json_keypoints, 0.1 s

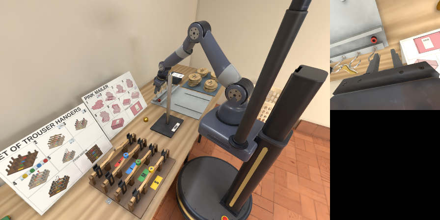R 627 45 123, 27 7 -96, -27 96 0, 35. Base. Camera -172 795 776, 55 -58 -60, -71 -70 4
{"arm": {"points": [595.2, 35.9, 238.5, 634.7, 18.2, 123.3, 620.0, 71.2, 123.3]}, "base": [0.0, 0.0, 0.000]}

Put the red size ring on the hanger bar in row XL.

{"arm": {"points": [596.0, 5.7, 200.2, 639.8, -11.7, 86.4, 625.1, 41.3, 86.0]}}
